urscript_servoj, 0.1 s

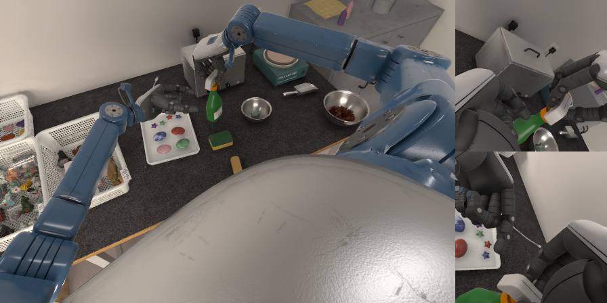R joints 22 68 -27 102 61 -53 -5, 720 -534 269, 9 -18 -98, 90 43 1, 18, tips 22 47 176, 30 88 178, 6 85 177, -18 81 172, -39 83 155. L joints 46 -9 -56 50 99 -43 17, 696 -411 250, -57 -79 -22, -82 52 23, 67, tips 22 -6 176, 21 -127 178, 9 -62 105, -14 -57 94, -30 -55 85. Torso joints 505. Camera 113 -55 887, 42 -39 -82, -67 -74 0
servoj([0.3880, 1.1869, -0.4665, 1.7826, 1.0586, -0.9254, -0.0933]) # right
rq_move(221) # right
set_thumb([0.022, 0.047, 0.176]) # right
set_index([0.030, 0.088, 0.178]) # right
set_middle([0.006, 0.085, 0.177]) # right
set_ring([-0.018, 0.081, 0.172]) # right
set_little([-0.039, 0.083, 0.155]) # right
servoj([0.8028, -0.1524, -0.9689, 0.8656, 1.7340, -0.7458, 0.3002]) # left
rq_move(130) # left
set_thumb([0.022, -0.006, 0.176]) # left
set_index([0.021, -0.127, 0.178]) # left
set_middle([0.009, -0.062, 0.105]) # left
set_ring([-0.014, -0.057, 0.094]) # left
set_little([-0.030, -0.055, 0.085]) # left
set_torso([0.505])

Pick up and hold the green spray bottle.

servoj([0.3617, 1.2281, -0.4670, 1.8028, 1.1983, -0.8807, -0.2724]) # right
rq_move(249) # right
set_thumb([0.022, 0.074, 0.167]) # right
set_index([0.029, 0.069, 0.172]) # right
set_middle([0.006, 0.078, 0.175]) # right
set_ring([-0.017, 0.077, 0.171]) # right
set_little([-0.039, 0.084, 0.155]) # right
servoj([0.8023, -0.1514, -0.9693, 0.8674, 1.7332, -0.7449, 0.3013]) # left
rq_move(129) # left
set_middle([0.009, -0.062, 0.106]) # left
